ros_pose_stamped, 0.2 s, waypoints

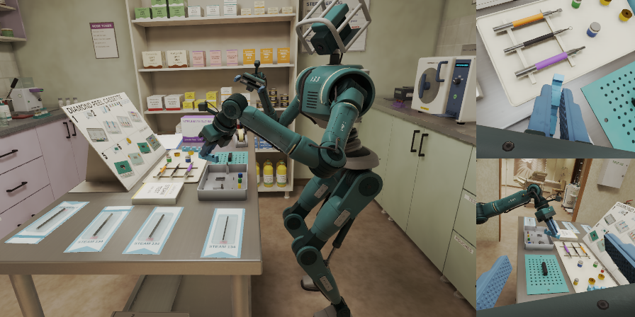R 379 -119 269, 31 95 -7, 88 -25 41, 110. L 545 319 91, 49 -42 -76, -65 -76 0, 11. Base. Camera 447 1217 367, -1 -95 -32, -100 2 -3
right_pose: {position: {x: 0.3790, y: -0.1195, z: 0.2693}, orientation: {x: -0.487, y: -0.545, z: -0.623, w: 0.277}}
right_gripper: {position: 0.1100}
left_pose: {position: {x: 0.5453, y: 0.3186, z: 0.0910}, orientation: {x: 0.881, y: -0.326, z: 0.322, w: 0.119}}
left_gripper: {position: 0.0109}
base: {forward: 0.0000, left: 0.0000, turn_left: 0.000}

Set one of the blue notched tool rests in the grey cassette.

right_pose: {position: {x: 0.3791, y: -0.1194, z: 0.2693}, orientation: {x: -0.488, y: -0.545, z: -0.623, w: 0.277}}
left_pose: {position: {x: 0.5308, y: 0.3672, z: 0.0910}, orientation: {x: 0.916, y: -0.207, z: 0.333, w: 0.080}}
left_gripper: {position: 0.0000}
base: {forward: -0.0002, left: -0.0001, turn_left: 0.000}
